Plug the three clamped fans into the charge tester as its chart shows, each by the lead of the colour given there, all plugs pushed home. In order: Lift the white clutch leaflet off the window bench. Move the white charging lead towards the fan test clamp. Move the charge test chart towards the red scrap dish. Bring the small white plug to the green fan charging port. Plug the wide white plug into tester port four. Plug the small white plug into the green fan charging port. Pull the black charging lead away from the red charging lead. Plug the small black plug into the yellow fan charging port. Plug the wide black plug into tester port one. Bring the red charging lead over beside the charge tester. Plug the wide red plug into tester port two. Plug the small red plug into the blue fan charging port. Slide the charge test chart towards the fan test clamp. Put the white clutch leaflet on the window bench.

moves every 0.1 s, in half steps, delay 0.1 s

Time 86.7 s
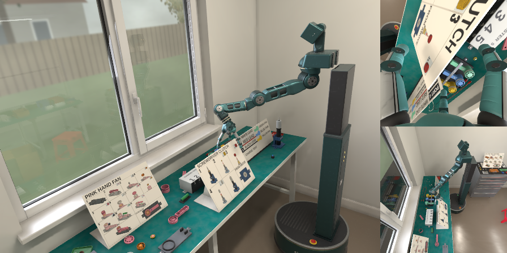C522 R544704658500600500423500564148t500416653i573542653m427542653e596635675

hold
R500496500e502494499
R500482500e500484500
R500466500e500470500
R500454500e500464500
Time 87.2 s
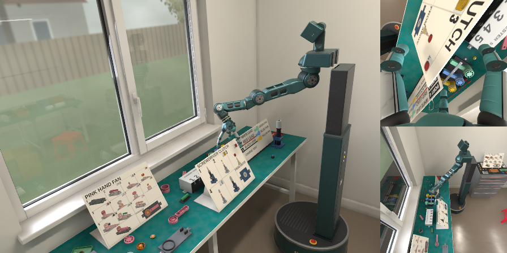C522 R544703658500600500423500564148t500416653i573542653m427542653e595633675

R503450501e500458500
R503452501e500454500
R503454501e500454500
R500456500e500456500
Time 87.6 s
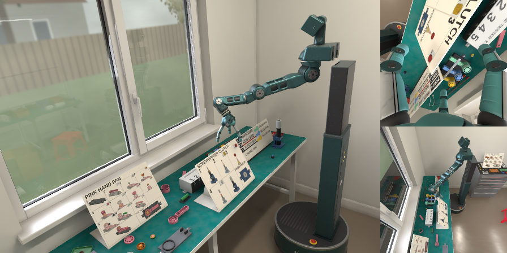C522 R544691658500600500423500564148t500416653i573542653m427542653e595624675

R500458500e500458500
R502462499e502462499
R503470501e500460500
Re497474499
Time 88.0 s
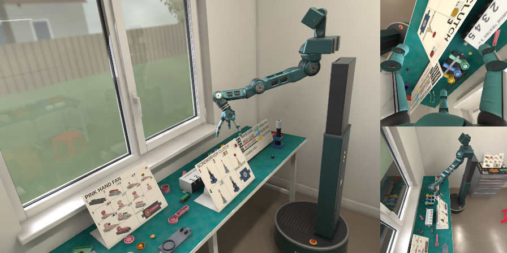C522 R544682658500600500423500564148t500416653i573542653m427542653e596615675

hold
R498500501
hold
hold
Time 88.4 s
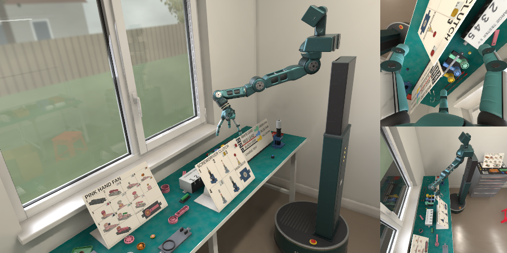C522 R544681658500600500423500564148t500416653i573542653m427542653e596612675

hold
hold
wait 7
R499502498500504500500t500502500i498499500m502499500
R498506497503508501500t500508500i493496500m507496500e503516498
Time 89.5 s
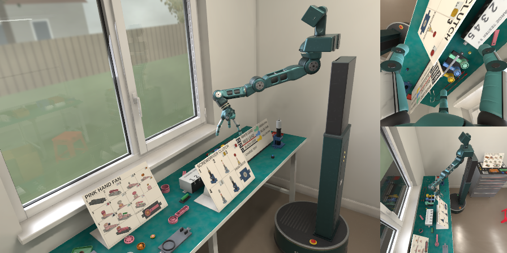C522 R544681658500600500423500564148t500416653i573542653m427542653e595611675

R496508493504514502500t500512500i490494500m510494500
R492512491505520504500t500511500i490494500m510494500
R492514486507526503500t500508500i491495500m509495500
R493514485507528503500t500505500i491495500m509495500
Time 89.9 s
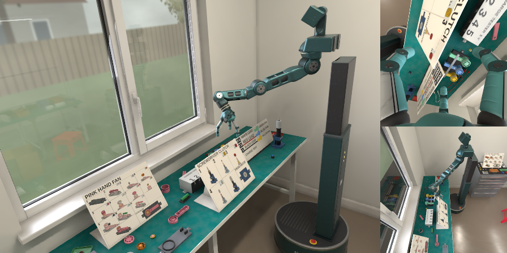C522 R543683657499600503430497571129t500427653i563536653m437536653e597617674

R493512485504528502500t500505500i491495500m509495500
R495510484502528503500t500506500i491495500m509495500
R499508484501528502500t500507500i491495500m509495500
R502506485503528501500t500508500i490494500m510494500
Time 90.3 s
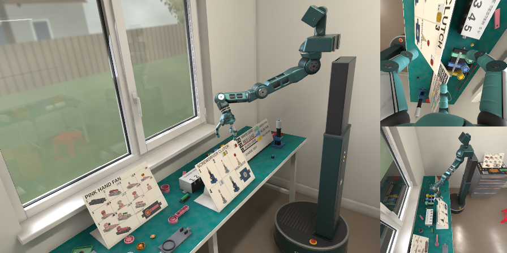C522 R542686654498600507449493586105t500436653i551530653m449530653e599622673

R507500484503528501500t500508500i490494500m510494500
R511498484500528500500t500508500i490494498m510494498
R516494488502530499500t500508500i490494493m510494493
R521490489503528501500t500508500i490494488m510494488
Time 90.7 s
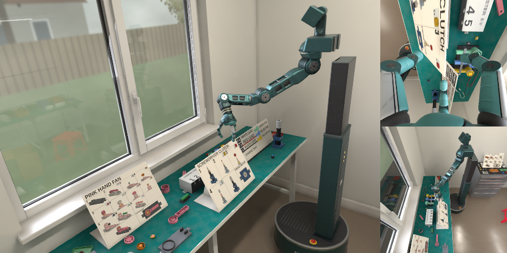C522 R544686650500600509469492595081t500445653i539523652m461523652e603630671

R526488493504526500500t500509499i489494486m511494486
R528490496503526498500t500512493i491495490m509495490
R529492498503528498500t500512489i497498495m503498495
R528494499506528499500t500511486i497499498m503499498
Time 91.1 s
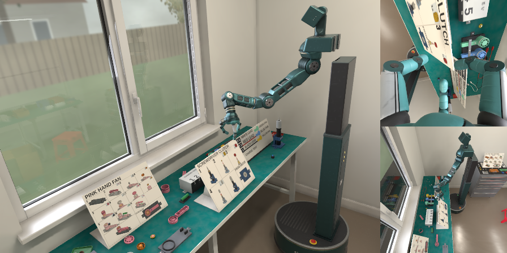C522 R549684649502599511489489599052t500458649i527515637m473515637e608639671

R525496499506526499500t500511490
R524496497504528500500t500510498i492495496m508495496
R525498494503528501500t500496505i499499500m501499500
R523498495502528499500t500497501
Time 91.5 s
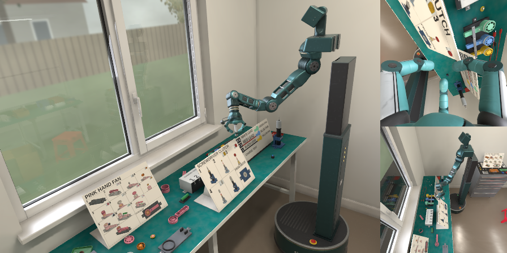C522 R554683649505599514507486599040t500470638i524514636m476514636e613646670

R521498496502526499500t500500496
R518500496500522500500t500505495
R513500494500514500500t500503497i496497498m504497498
R508500497500510500500t500510494i487492492m513492492
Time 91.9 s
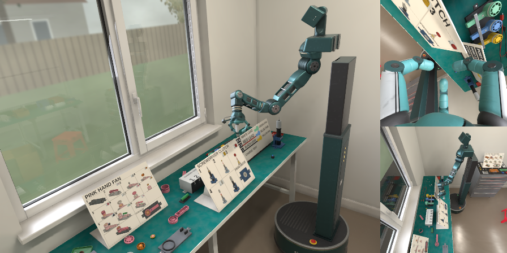C522 R559682647508599513527485595040t500471637i524514636m476514636e618650669

Rt500501499i501501500m499501500
Rt500499501
hold
Ri504502502m496502502
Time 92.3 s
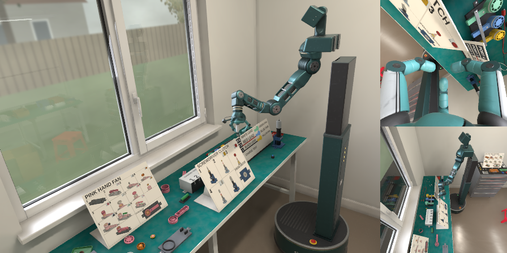C522 R560682647508599513530485594033t500474635i521512634m479512634e619651669

hold
B502500494
B505500483
B509500469
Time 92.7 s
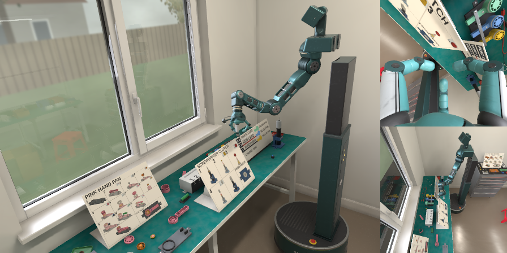C522 R560682649508599513531485594040t500471637i524514636m476514636e619651670

B512500457
R497500507 B514499447
B517499438
B519499432
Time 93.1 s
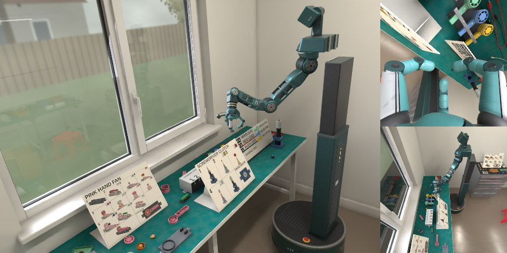C522 R554682667510599512542485590040t500471637i524514636m476514636e616651682

R501500501 B521499428
R500500503 B521498424
B522498423
B521498425
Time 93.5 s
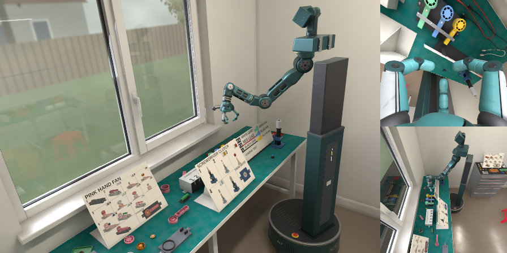C522 R551682709513599509563485577040t500471637i524514636m476514636e614651705

B520499429
B519499434
B517499440
B515499449
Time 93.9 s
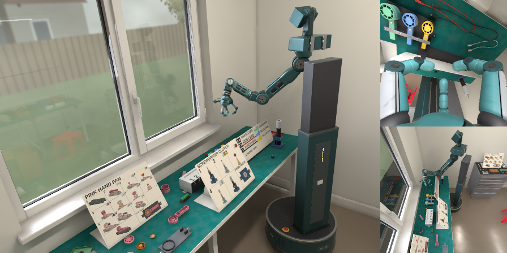C522 R556682741514599506576485564040t500471637i524514636m476514636e617651728

B511499460
R500500496 B508499472
B505500483
R500498494 B501500493
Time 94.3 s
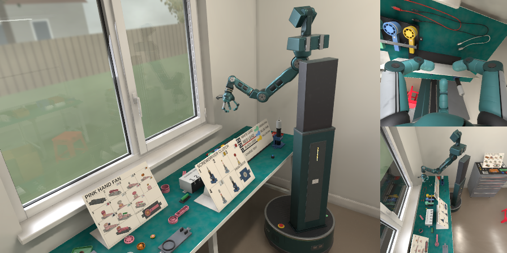C522 R563683762515599504583486553040t500471637i524514636m476514636e622651741

R499498496 B494500491
B487500481
B480500467
R503498497 B473501455
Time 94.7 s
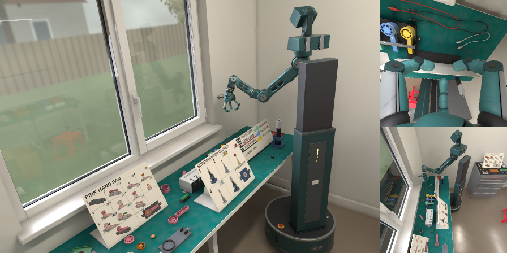C522 R565683764515599504585485550040t500471637i524514636m476514636e624651741

R504498499 B467501444
B461502436
B457502430
B455503425
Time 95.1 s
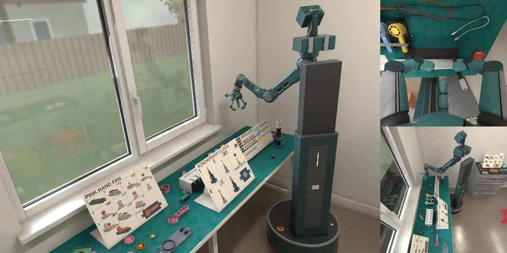C522 R582682767515599501593485534040t500471637i524514636m476514636e633651735

B453503422
R500500500 B452504420
B452504422
B453504424
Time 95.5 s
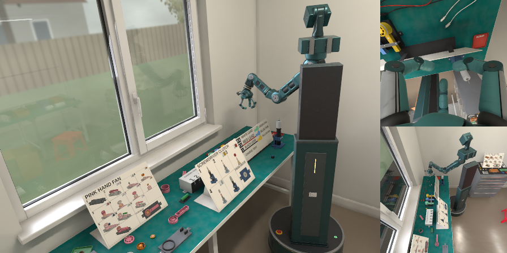C522 R603682767515599498598485512040t500471637i524514636m476514636e645651724

B457503431
B461503438
B466502445
B471502454
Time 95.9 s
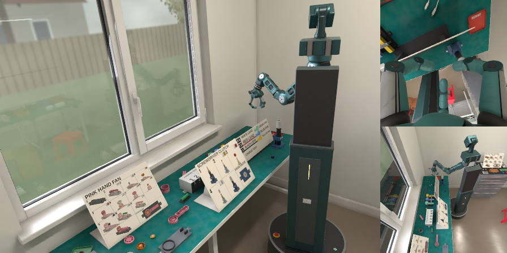C522 R621682763514599495599485491040t500471637i524514636m476514636e654651712

R499502503 B478502465
B485501477
B492501490
R499502503 B496501501
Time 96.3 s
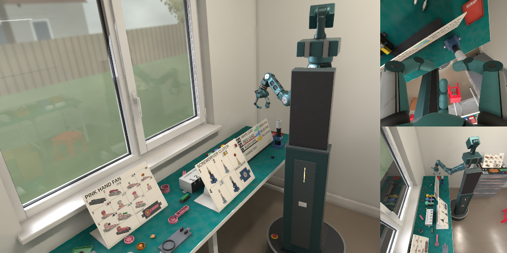C522 R629682760514599493597485482040t500471637i524514636m476514636e658651705

B494501511
B488501523
R497498497 B481500535
B475500547
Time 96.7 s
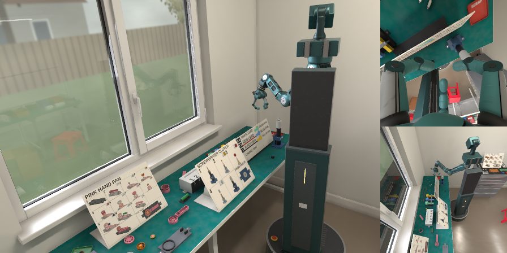C522 R622683756514599493598486486040t500471637i524514636m476514636e654651702

R493496492 B469499557
R496498495 B464498566
B461498574
B459497577
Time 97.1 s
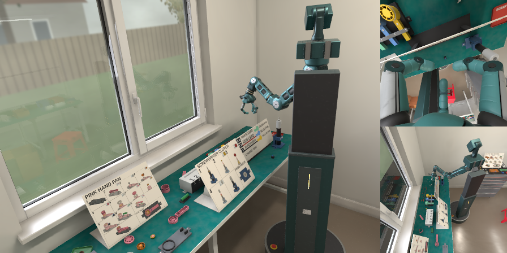C522 R598682737515599496599485500040t500471637i524514636m476514636e637651688

B457497582
R499498496 B456496582
B455496582
B456496579
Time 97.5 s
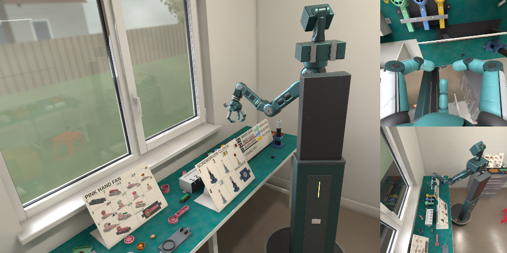C522 R563682696515599500596485525040t500471637i524514636m476514636e616651662

B458497575
B462497569
R505500505 B465497563
B469497554
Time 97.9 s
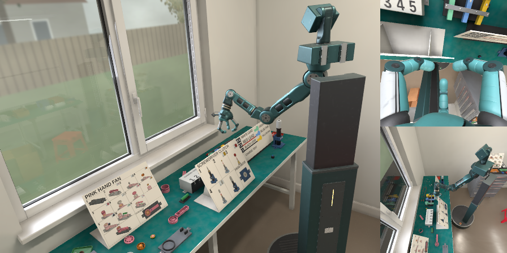C522 R543682655515599503588485546040t500471637i524514636m476514636e602651634

B475498542
B481498532
B487499521
R501502509 B493499511
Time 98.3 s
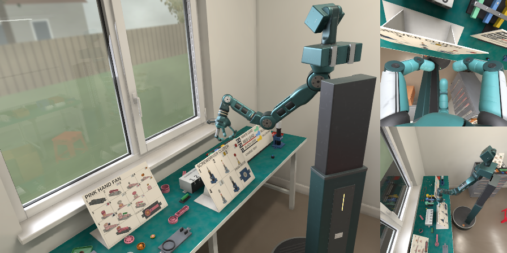C522 R536682631515599505581485556040t500471637i524514636m476514636e596651615

hold
hold
hold
hold
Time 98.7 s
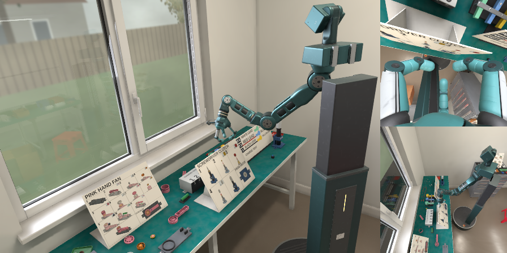C522 R536683630514599505581485557040t500471637i524514636m476514636e596651612

hold
R494500498500502500500
R487502501499504502500
R476504501497508501500
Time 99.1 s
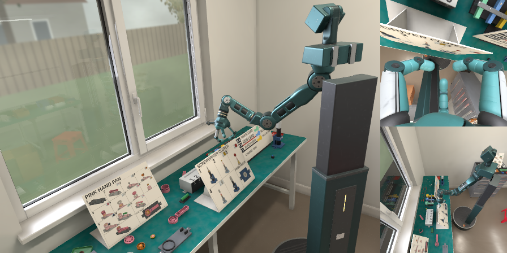C522 R535683629514599505581485556040t500471637i524514636m476514636e596651612

R468504500496512500500
R460506499495516502500
R457510501496518505500
R458518499496518505500
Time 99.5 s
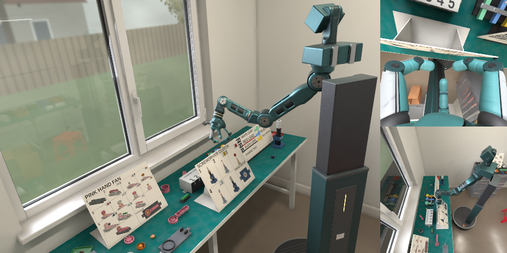C522 R527684629514599500587488549040t500471637i524514636m476514636e592647613

R460524499496518505500
R461530500495518507500
R463530501497516507500
R472524500498512506500
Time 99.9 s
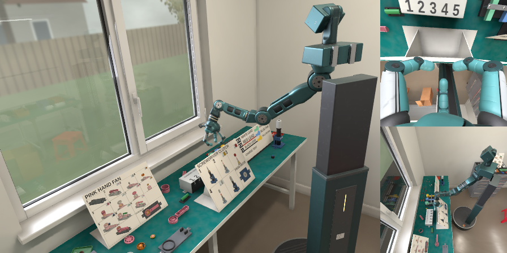C522 R518690629510599495593493537040t500471637i524514636m476514636e589643613

R483516500499508504500
R492506499
hold
R500500500501500503500
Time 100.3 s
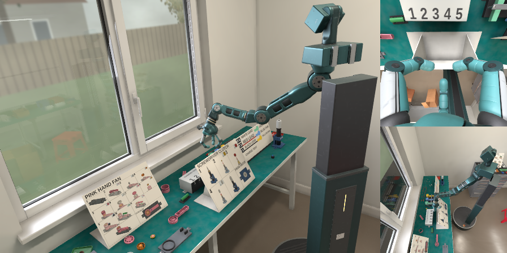C522 R515693629508600494595495532040t500471637i524514636m476514636e588642613

hold
hold
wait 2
R501506503
R502512505
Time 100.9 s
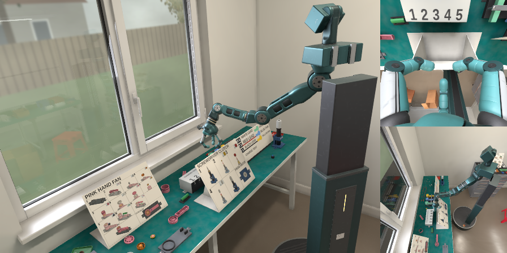C522 R515693629507600494595495532040t500471637i524514636m476514636e588642613

R507524503500498500500
R512532496
R515538489
R517536485t500505500i498499500m502499500
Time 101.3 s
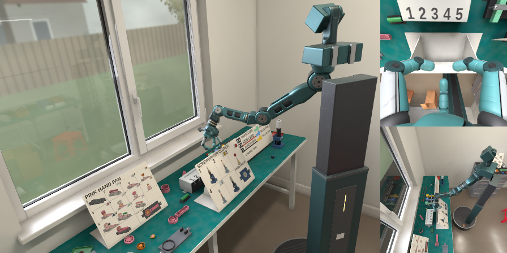C522 R516696630507600494594495533040t500471637i524514636m476514636e590644613

R517534485t500511500i493496500m507496500
R517528489t500513500i490494500m510494500
R514520492t500511500i490494500m510494500
R508512495t500499499i498499499m502499499
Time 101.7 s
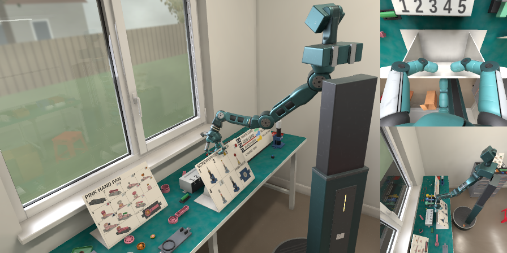C522 R520705626507600495594495533026t500481637i519511637m481511637e594649610

Rt500503496i493496495m507496495
Rt500501500i497498500m503498500
Rt500501499i497498499m503498499
R500500500t500503498i494497497m506496496
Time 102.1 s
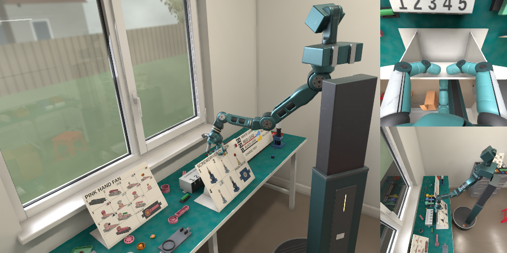C522 R521706626507600495594495533012t500485635i512507634m487507634e595651610

Rt500507494i489494491m512493491
Rt500506496i491495493m510494493
Rt500506497i491495494
Rm510494494
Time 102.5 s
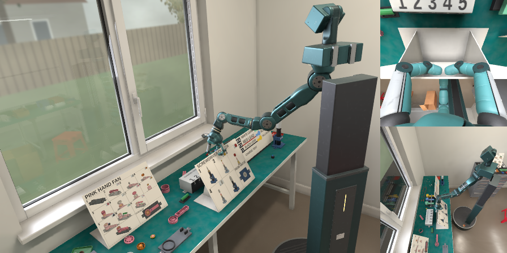C522 R521706626507600494594495533009t500487633i510506634m488507634e595651610

hold
hold
hold
R503498497
